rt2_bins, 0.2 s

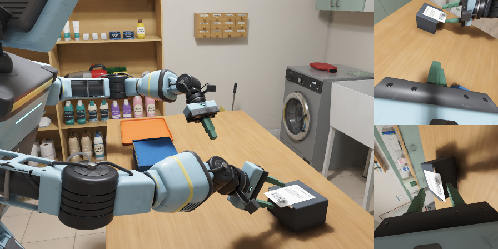R 789 -82 92, 83 32 -46, -43 -17 -89, 54. L 657 191 154, 36 -66 -67, -87 -49 2, 0. Base. Camera 526 -853 573, 4 94 -34, 100 -4 0

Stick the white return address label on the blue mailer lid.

0 128 128 128 128 128 128 223 128 128 128 128 128 128 255 128 128 128
